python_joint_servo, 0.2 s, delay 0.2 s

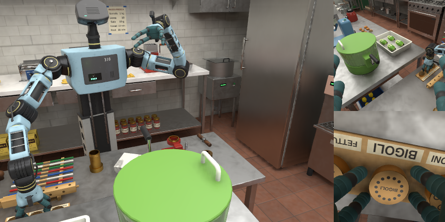R joints 42 42 -43 48 -122 76 89, 519 -450 32, -1 0 -100, 6 100 0, 49, tips 19 -33 131, 19 32 131, -19 32 131, -19 -33 131. L joints 60 49 -3 133 -90 82 -76, 407 133 621, 62 -72 -31, -78 -62 -11, 112, tips 19 66 131, 19 -66 131, -19 -66 131, -19 66 131. Torso joints 772. Base. Camera 1356 -407 733, -77 51 -38, 56 83 -1
right.servo_j([0.737, 0.737, -0.753, 0.844, -2.123, 1.322, 1.556])
right.gripper.move(0.049)
right.move_thumb(0.019, -0.033, 0.131)
right.move_index(0.019, 0.032, 0.131)
right.move_middle(-0.019, 0.032, 0.131)
right.move_ring(-0.019, -0.033, 0.131)
left.servo_j([1.042, 0.858, -0.058, 2.317, -1.572, 1.425, -1.331])
left.gripper.move(0.112)
left.move_thumb(0.019, 0.066, 0.131)
left.move_index(0.019, -0.066, 0.131)
left.move_middle(-0.019, -0.066, 0.131)
left.move_ring(-0.019, 0.066, 0.131)
torso.move(0.772)
base.move(0.000, 0.000, 0.000)

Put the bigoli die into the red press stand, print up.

right.gripper.move(0.037)
right.move_thumb(0.019, -0.026, 0.131)
right.move_index(0.019, 0.026, 0.131)
right.move_middle(-0.019, 0.026, 0.131)
right.move_ring(-0.019, -0.026, 0.131)
